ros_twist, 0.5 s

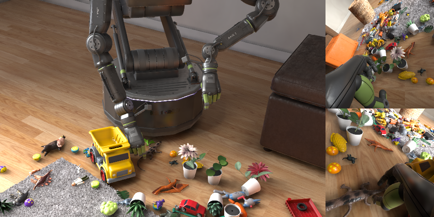R 350 -120 29, -2 25 -97, 100 3 -1, 14, tips 14 26 125, 15 67 125, 6 44 74, -10 41 66, -22 39 59. L 387 132 273, -1 0 -100, -98 20 1, 31, tips 16 -15 107, 16 -78 107, 6 -44 74, -10 -40 66, -21 -39 60. Camera 1688 -387 1119, -82 21 -53, 23 97 3

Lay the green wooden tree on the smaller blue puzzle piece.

right_twist: {linear: {x: 0.008, y: -0.001, z: 0.011}, angular: {x: -0.22, y: 0.04, z: 0.07}}
right_gripper: {position: 0.013}
right_thumb: {thumb_x: 0.000, thumb_y: 0.000, thumb_z: 0.000}
right_index: {index_x: 0.000, index_y: 0.000, index_z: 0.000}
right_middle: {middle_x: 0.000, middle_y: 0.000, middle_z: 0.000}
right_ring: {ring_x: 0.000, ring_y: 0.000, ring_z: 0.000}
right_little: {little_x: 0.002, little_y: 0.000, little_z: 0.002}
left_twist: {linear: {x: 0.000, y: 0.000, z: 0.000}, angular: {x: 0.00, y: 0.00, z: 0.00}}
left_gripper: {position: 0.031}
left_thumb: {thumb_x: 0.000, thumb_y: 0.000, thumb_z: 0.000}
left_index: {index_x: 0.000, index_y: 0.000, index_z: 0.000}
left_middle: {middle_x: 0.000, middle_y: 0.000, middle_z: 0.000}
left_ring: {ring_x: 0.000, ring_y: 0.000, ring_z: 0.000}
left_little: {little_x: 0.000, little_y: 0.000, little_z: 0.000}
